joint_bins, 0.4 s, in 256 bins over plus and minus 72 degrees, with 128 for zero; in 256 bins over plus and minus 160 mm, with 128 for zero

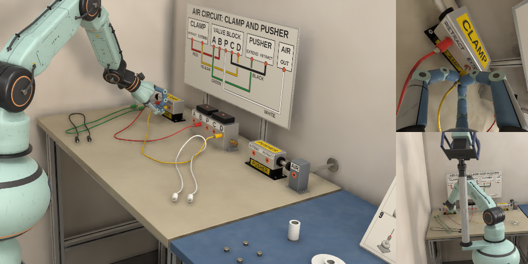R joints -34 48 90 75 -33 12, 629 301 52, 77 -6 -64, 24 -89 38, 7, tips 0 -14 132, 4 2 126, -13 8 132. Torso joints 278. Base. Camera -370 -1398 671, 53 78 -34, 83 -55 4

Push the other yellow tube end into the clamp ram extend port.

128 129 126 131 129 124 0 128 129 128 130 129 130 128 127 127 128 128 128 128
